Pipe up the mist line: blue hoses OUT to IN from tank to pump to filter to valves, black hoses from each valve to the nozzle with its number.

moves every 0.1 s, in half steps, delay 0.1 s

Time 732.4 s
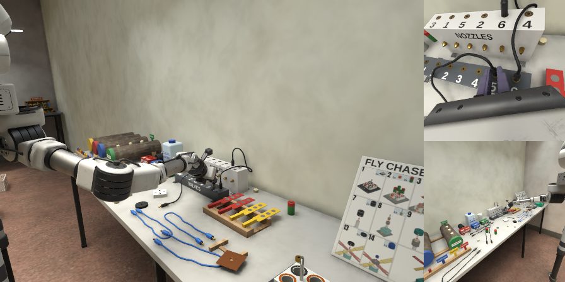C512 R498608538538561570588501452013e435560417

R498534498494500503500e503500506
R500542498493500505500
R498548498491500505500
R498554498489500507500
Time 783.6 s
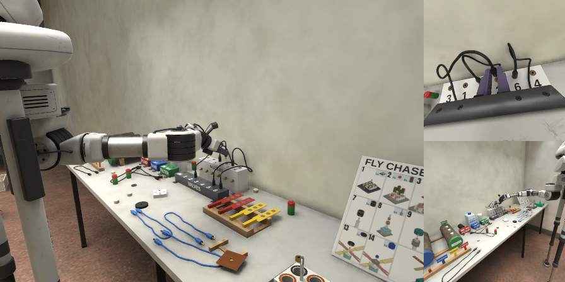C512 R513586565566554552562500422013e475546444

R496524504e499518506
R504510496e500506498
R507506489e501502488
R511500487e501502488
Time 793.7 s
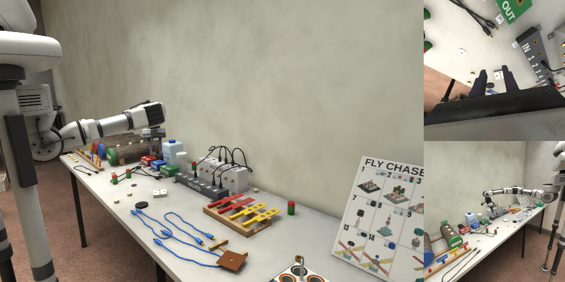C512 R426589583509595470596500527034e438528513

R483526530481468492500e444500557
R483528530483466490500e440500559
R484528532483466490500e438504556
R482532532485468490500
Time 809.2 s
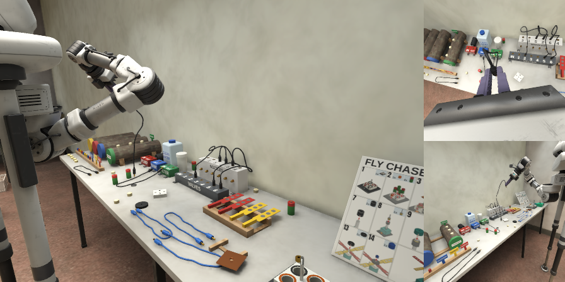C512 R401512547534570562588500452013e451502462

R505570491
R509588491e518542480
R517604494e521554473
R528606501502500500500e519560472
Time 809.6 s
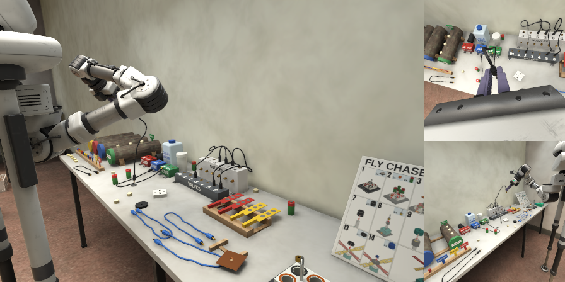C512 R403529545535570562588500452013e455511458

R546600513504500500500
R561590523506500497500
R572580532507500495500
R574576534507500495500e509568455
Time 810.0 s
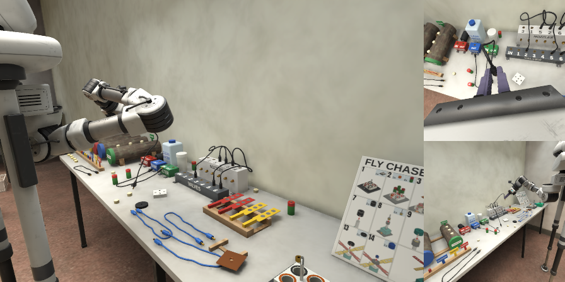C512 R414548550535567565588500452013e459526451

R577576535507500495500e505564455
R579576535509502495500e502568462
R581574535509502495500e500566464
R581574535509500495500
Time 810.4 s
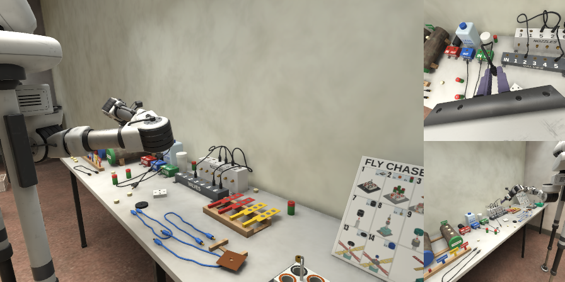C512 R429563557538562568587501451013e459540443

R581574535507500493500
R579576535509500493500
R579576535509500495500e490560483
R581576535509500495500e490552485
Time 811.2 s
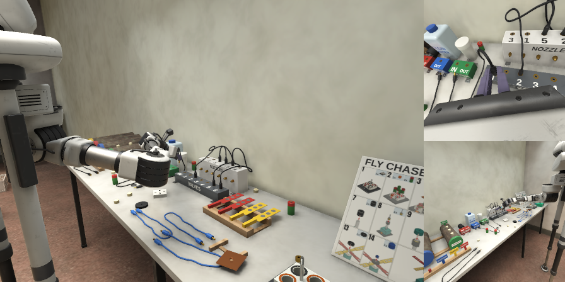C512 R460594571541552575588500452013e455563438

R555550524e497520512
R540536517
R521520510
R510508503
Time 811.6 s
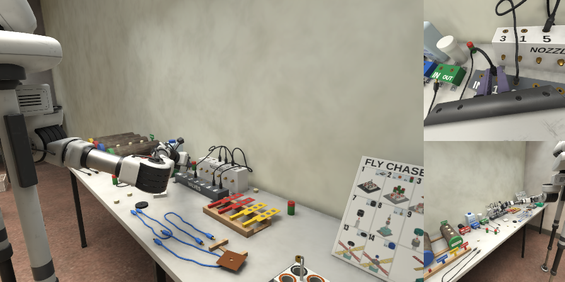C512 R469602575542552575587500451013e455566441

hold
hold
hold
hold
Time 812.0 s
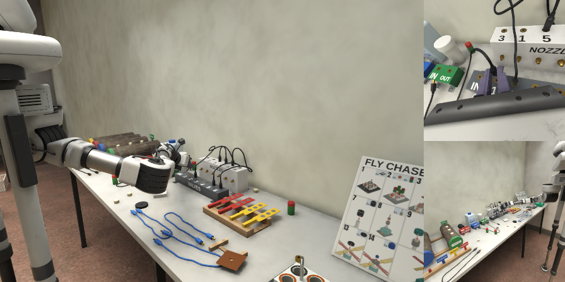C512 R469602575542551575587500451013e455567441

hold
R498512500
R496524500502500500500
R496528502
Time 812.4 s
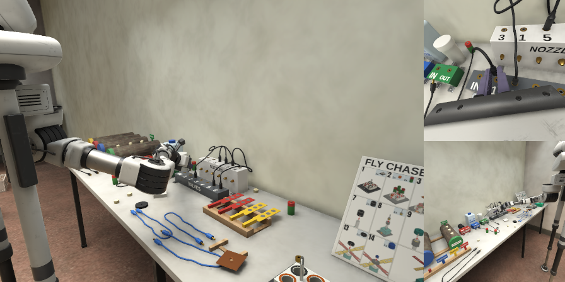C512 R469604575542551575587500451013e454569441

R498522500
R500514500
R500512498
R500510500
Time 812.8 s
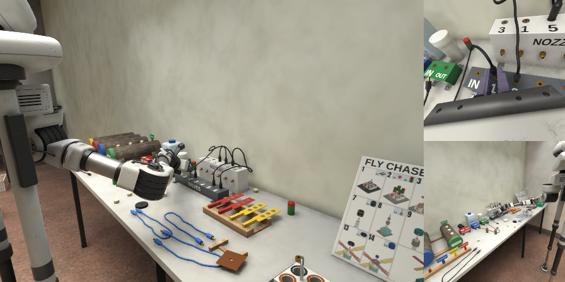C512 R468608575542551575587501451013e453572441

R500512500
R500512500
R500512500
R500512502498500502500
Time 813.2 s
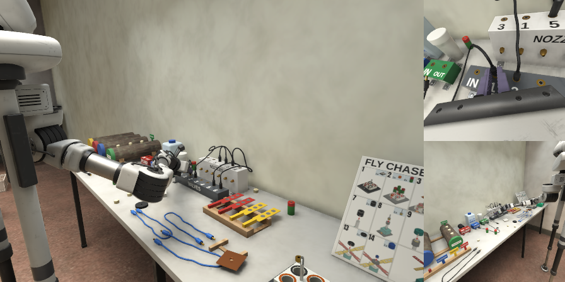C512 R468609575542550576587500451013e452573440

hold
hold
R500520500496500502500
R500532500494500503500e503498506
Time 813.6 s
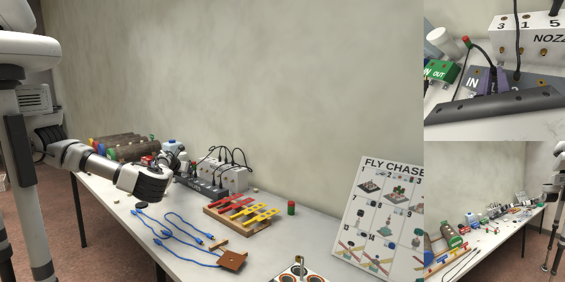C512 R468609575542551575587500451013e453573441

R500542500493500505500
R500548500
R500554500491500507500
R500558500489500507500
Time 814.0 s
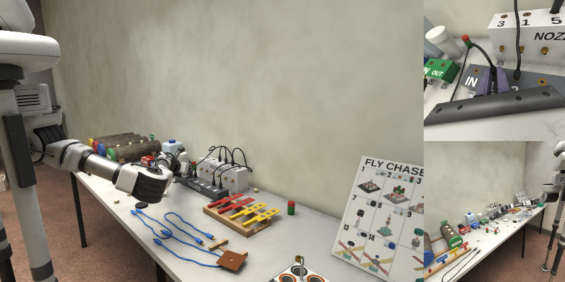C512 R468611575542549576588500452013e452574440

hold
R500554500
R500534500491502507500
R500518500493502505500
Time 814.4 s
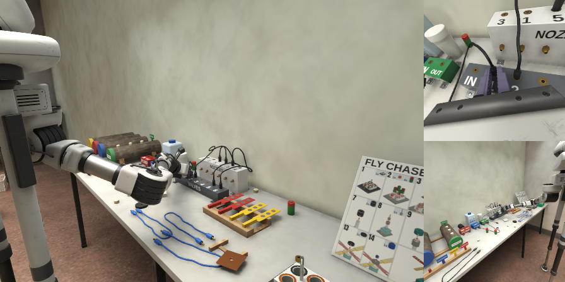C512 R468611575542550576588500452013e452575440

R500506500495502505500
R500498500
R500496500498500502500
hold
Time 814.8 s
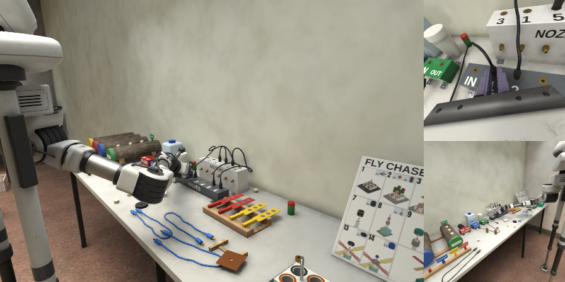C512 R468611575541552575587501451013e453573441

hold
R500498500500500500515e502492502
hold
R500500500
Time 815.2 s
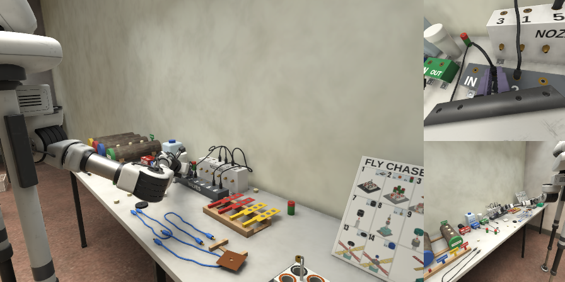C512 R468611575541552575587501451013e453572441

hold
hold
R498498498500500498504
R490488485
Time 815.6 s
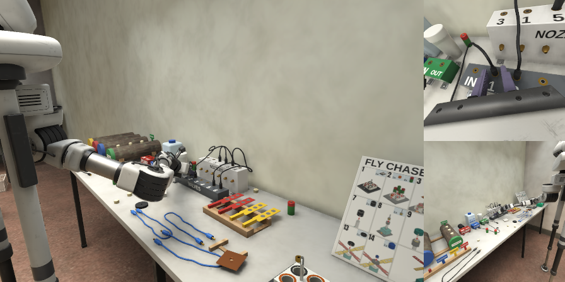C512 R468611575541552575587501451032e453572441

R482478470498500500500
R475470459491502505500
R467468460481504510500e519434492
R467474472472508517500e527422521
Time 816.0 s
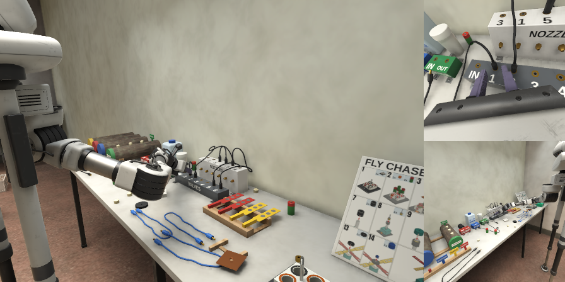C512 R464606568541558571587500450032e454566437

R468482486466508520500e526424547
R470488497464508522500e521436562
R470492505466508522500e516442571
R471494509466510522500e512450573
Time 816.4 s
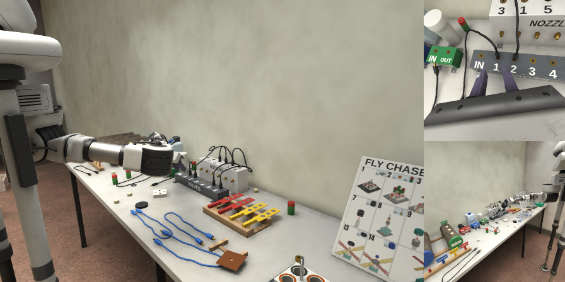C512 R457603566534578553584500445032e459552447

R473496511466510522500e507458578
R473496513467508524500e503470574
R474496515469508524500e498478573
R472498515469508524500e495478575
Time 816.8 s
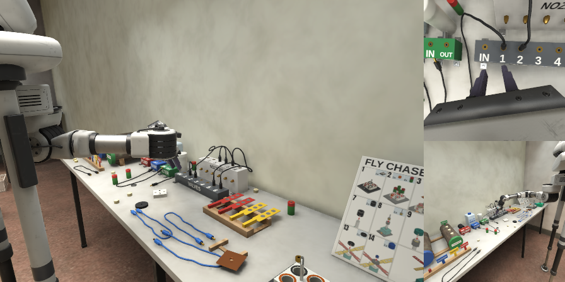C512 R452602569523592531580500440032e459546462

R471498513469508524500
R471498513469508526500
R473498513469510526500
R474500515469510526500
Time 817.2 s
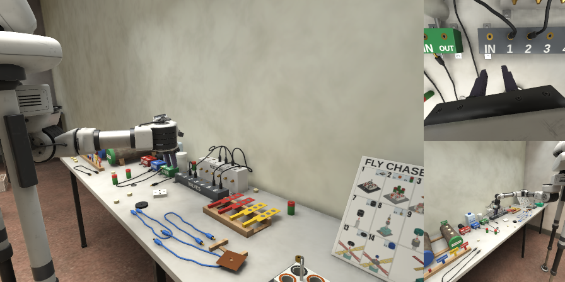C512 R446601571508599509576500435032e457543477

R473500513469508526500
R471500513471508528500
R471502513471508528500
R471504513471508528500e471504564
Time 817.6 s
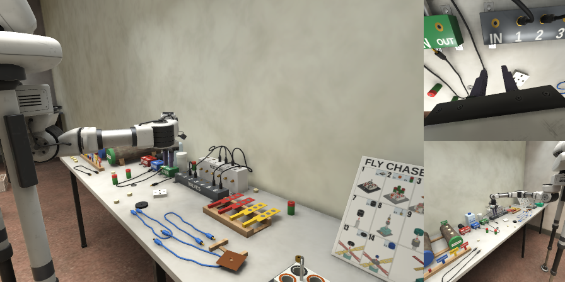C512 R440601574489599488572500431032e453545491

R471504513471508528500e467510564
R469508512475508525500e468514558
R467514512476508523500
R471526507484506516500
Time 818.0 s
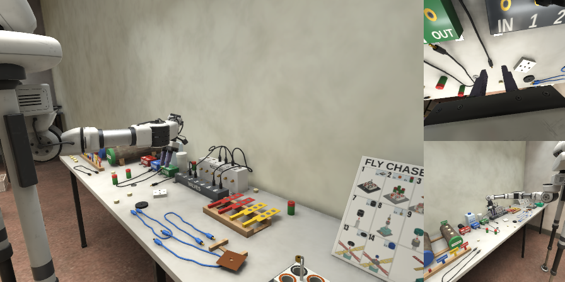C512 R434603577470591472568500427032e446548503

R476530503491504509500
R486524500
hold
R498500500500500500500
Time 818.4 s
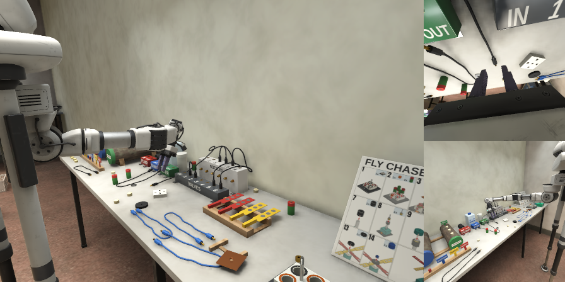C512 R431607577466589469567500426032e444551505

R500500500
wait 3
R489514491495498507496
R478530480489498513500e496512502
R469548473482498520500e489518511
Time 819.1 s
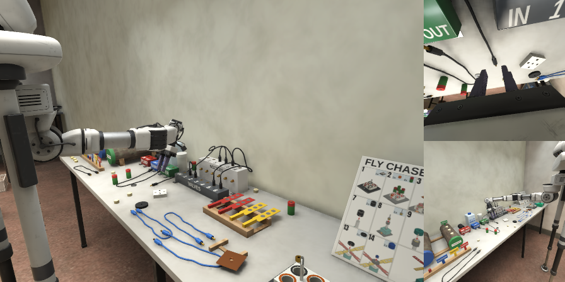C512 R429609576463587466568500426032e444553506

R471552473478500523500e480530520
R475554479482500518500e480536514
R486548487
R495534495
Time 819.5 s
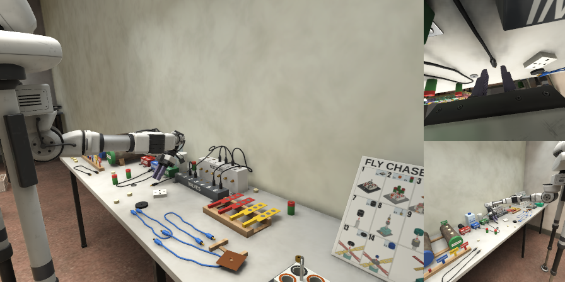C512 R424619571453576456568500427028e441559509

R500522498500500500500
hold
R500504500
hold
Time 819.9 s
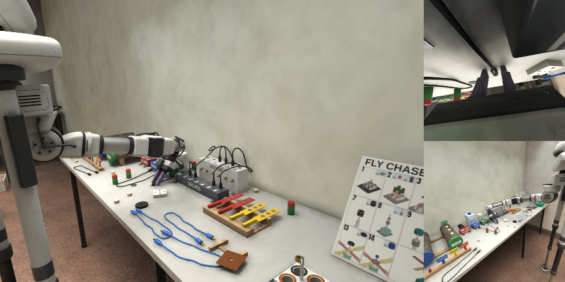C512 R424623571453576456568500427028e440560509

R500502500500500500472
hold
hold
hold
hold
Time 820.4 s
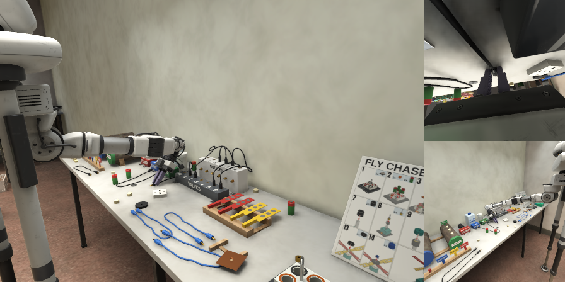C512 R424623571452576456568500427013e440560509

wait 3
R500482500
R502460500e510468497
R506428501502500498500e517444492
R512410503505500493500e521438488
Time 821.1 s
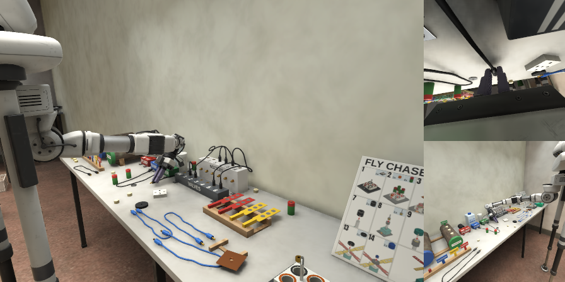C512 R424616571453577456568500427013e442555508

R521402504513500486500e527432475
R527404505520502480500e532428460
R529414505523502475500e531432452
R529424505525502473500e526438451
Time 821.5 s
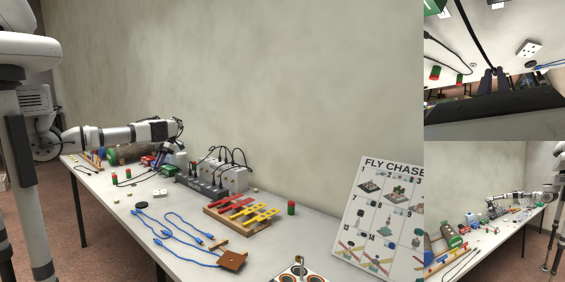C512 R429597572464587466567500426013e448541501

R533436504525502473500e521438455
R539442504527502471500
R547446505527502471500
R551450506527502471500
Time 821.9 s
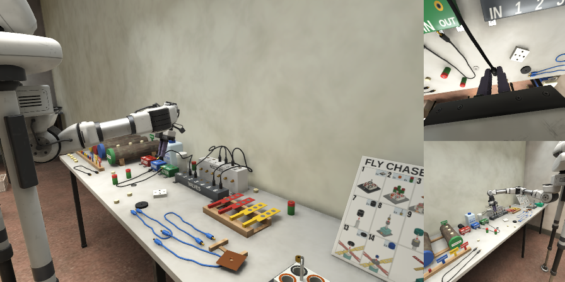C512 R437585573482597484566500425013e452529492

R557460505525502471500
R563466507525502471500
R567474506525502471500
R567478506527502471500
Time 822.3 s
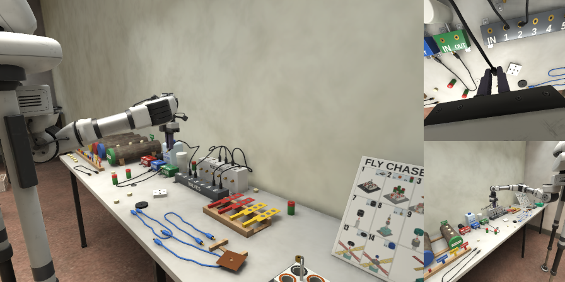C512 R449577574502600501565500424013e454523483

R569484506527502469500
R571486506527502469500
R571490506525502469500
R569490504525502471500
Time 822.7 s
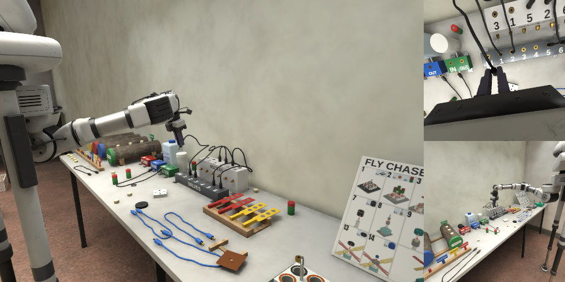C512 R463574575523595519564500423013e456521474

R569490504525502471500
R571490506525502469500
R571490506525502469500
R571494508525502469500e506508467
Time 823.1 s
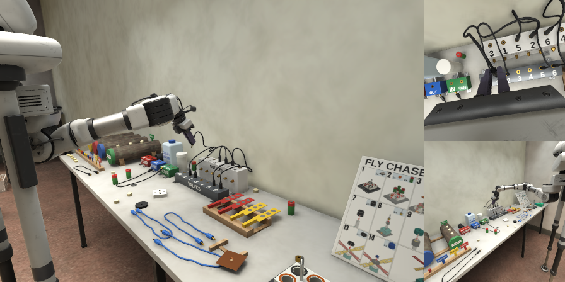C512 R477572576542584534563500422013e457522466

R576504511525502469500e507516471
R580518515525502471500e506526485
R575540520520502478500
R563556523512502484500
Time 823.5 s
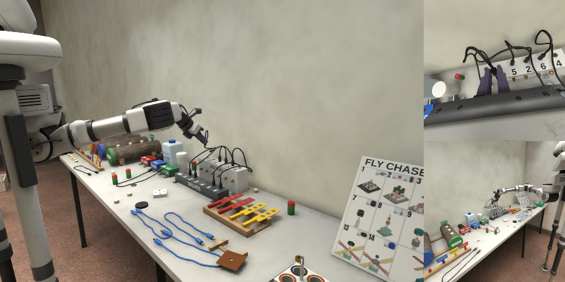C512 R493576579557568546562500422013e459527462

R543558523507502491500
R524548517
R511526509
R504510504
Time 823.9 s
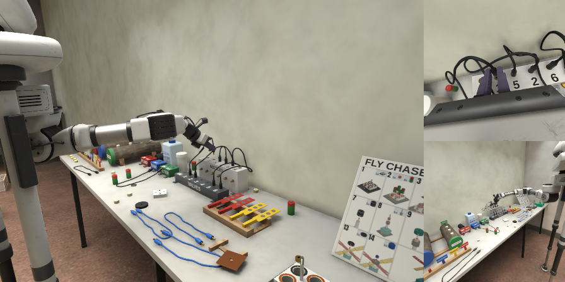C512 R499585583560564547561500421013e459535465

hold
hold
hold
hold
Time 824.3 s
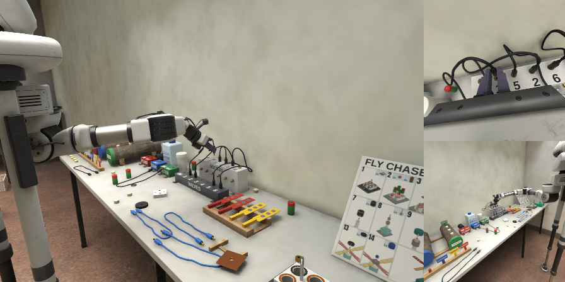C512 R499585583560564547561500421013e459535466

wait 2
R498508500e500500500
R496518500e500504502
R494524503e500508500
R498520502
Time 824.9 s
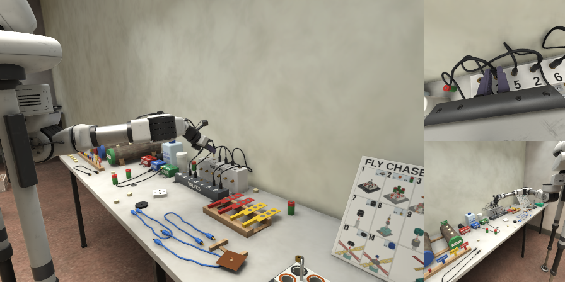C512 R498588583560564547561501421013e459536466

R500516500
R500512500
R500512500
R500510500
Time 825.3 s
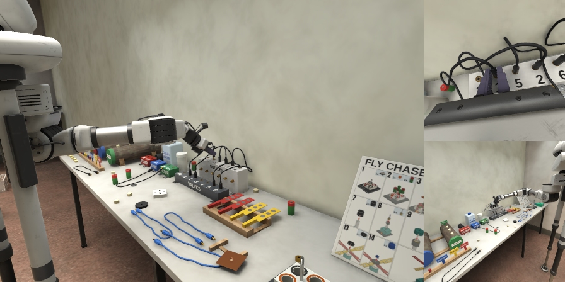C512 R498591583560564547561500421013e459538466

R500510500
R500512500
hold
R500510500
